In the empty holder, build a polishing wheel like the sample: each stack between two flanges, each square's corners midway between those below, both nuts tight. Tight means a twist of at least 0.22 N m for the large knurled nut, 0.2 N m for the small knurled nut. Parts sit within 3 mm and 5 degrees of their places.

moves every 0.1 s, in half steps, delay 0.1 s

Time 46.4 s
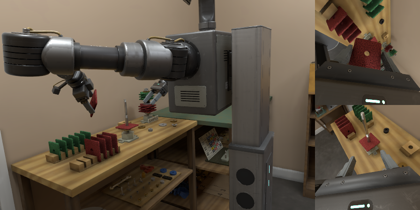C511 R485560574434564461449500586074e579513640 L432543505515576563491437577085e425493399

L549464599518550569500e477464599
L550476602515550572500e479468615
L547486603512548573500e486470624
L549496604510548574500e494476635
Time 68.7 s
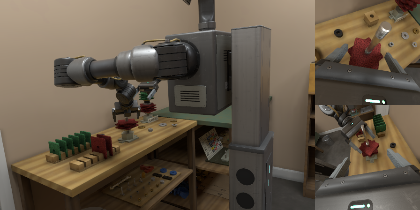C511 R474554586453551427417504556110e571506640 L457576560486571569597496523110e422509469

R485410463478538445500 L483438434503460438500
R477422447474546434500 L474452424502452429500e474474393
R469444430473550432500 L468468417499448426500e482486381
R463464419472554429500 L464478413496448424500e490496372
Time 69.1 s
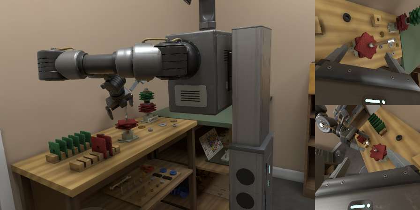C511 R469535575456559433454549574110e562495638 L452562543500573568567449554110e417501445

R462488412473558432500 L463490410491448424500
R462502407474560434500e407478464 L461496409489446424500
R462518405474562434500e403486458 L461506409487446425500
R461530409475564437500e401494451 L459512413483448427500
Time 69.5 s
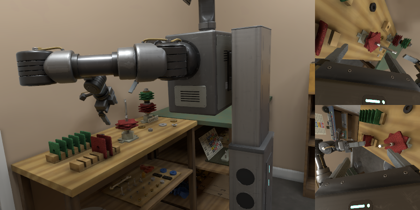C511 R462534557459567438509571570110e547491633 L444561526513574566513432573110e417503424

R460542411477566438500 L459520413479448428500
R463550414476568440500 L460526415476448429500
R464554417477570442500 L463532419474448430500
R466560418479570443500 L465540424469450430500
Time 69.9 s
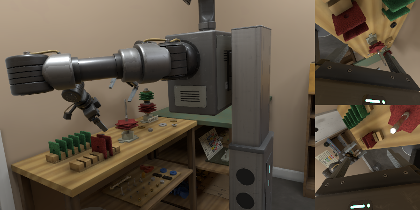C511 R452545536464576446575558531110e521493618 L435567505529572562444460573110e424507400

R467566425482572446500 L471550435470456439500
R468572427482574446500 L477558451474462450500
R469576435483574449500 L491552476482478471500e504516500
R471580440484574452500 L502542496492492488500e495508511
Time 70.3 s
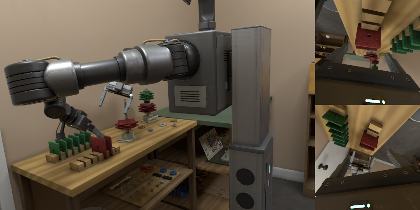C511 R446558521468582452595528484110e508499605 L430577494539571559419497558110e426511396

R477582451488564462500 L505526504e496508509
R482582460492548473500 L505514504
R488564473496526485500 L503506503
R493542486498510495500
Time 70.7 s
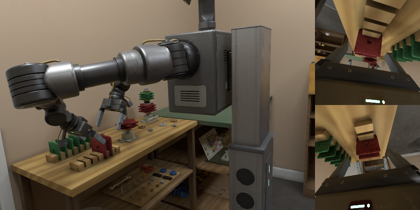C511 R441576511472587459583501445110e498511589 L431582495540570558418500557110e425513398

R496524494
R498514499
R500506500
hold
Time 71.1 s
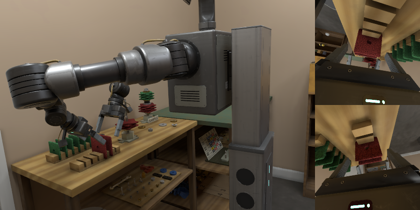C511 R440581510472587459582500443110e497516586 L431582495540571558418500557110e425513398

hold
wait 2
L501498503
R501498503
hold
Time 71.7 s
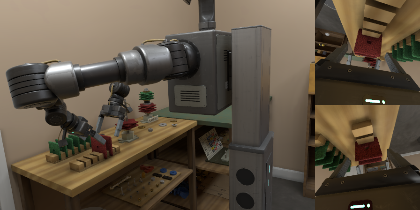C511 R440581510472587459582500443110e497516587 L431582495540571558418500557110e425513398

hold
hold
R497528492e496510489
R492554488
R490554487
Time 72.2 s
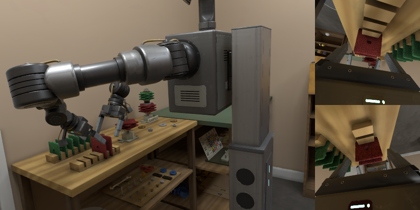C511 R440583509472587459582500443110e497516586 L431582495540571558418500557110e425513398

R493536491
R498522495
R499514497500500500475
hold
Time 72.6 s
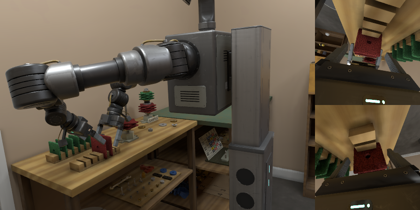C511 R439592507472587459582500443110e497522583 L431582495540571558418500557110e425513398

R500504500
R500502500
R500502500
hold
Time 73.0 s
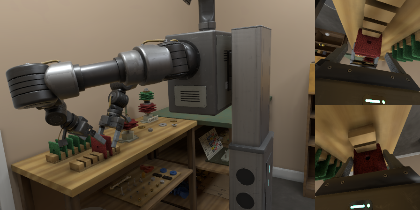C511 R438593507472587459582500443087e497523582 L431582495540571558418500557110e425513398

hold
hold
hold
R500486500
R500466500
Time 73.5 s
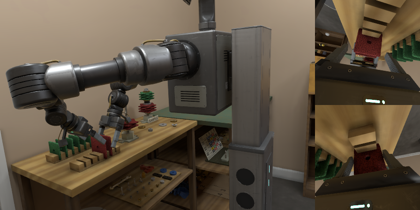C511 R439593507472587459582500443085e497523582 L431582495540571558418500557110e425513398

R500434500
R502408501502492505500
R503392508507468520500
R505392513511442535500e509420539
